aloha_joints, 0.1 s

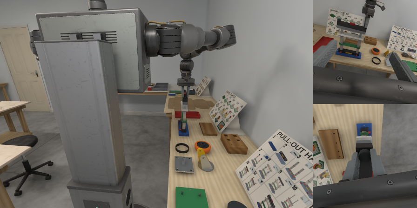R joints 100 53 -114 113 -73 -1 139, 456 -371 1082, 0 0 -100, -17 99 0, 23. L joints 83 48 -119 111 12 25 -113, 468 73 1182, 0 -99 -15, -100 0 0, 110. Torso joints 923. Base. Camera -523 -279 1353, 94 11 -33, 11 -99 -2
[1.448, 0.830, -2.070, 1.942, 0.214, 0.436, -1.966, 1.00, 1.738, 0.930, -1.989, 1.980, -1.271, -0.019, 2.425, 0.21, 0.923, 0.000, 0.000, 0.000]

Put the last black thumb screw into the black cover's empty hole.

[1.451, 0.829, -2.069, 1.943, 0.212, 0.434, -1.963, 1.00, 1.750, 0.927, -2.008, 1.981, -1.260, -0.015, 2.710, 0.35, 0.921, 0.000, 0.000, 0.000]
